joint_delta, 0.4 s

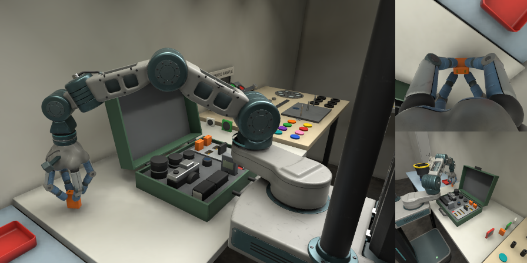R joints 15 -55 55 62 0 63 54, 608 285 63, 0 0 -100, 97 -24 0, 28, tips 0 -24 156, 25 0 156, 0 24 157, -24 0 157. Torso joints 591. Base. Camera -92 680 563, 53 -76 -38, -81 -58 4

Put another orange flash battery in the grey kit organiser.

R588422391601502507419486t500508497i487500495m500486494r514500494 B500500500
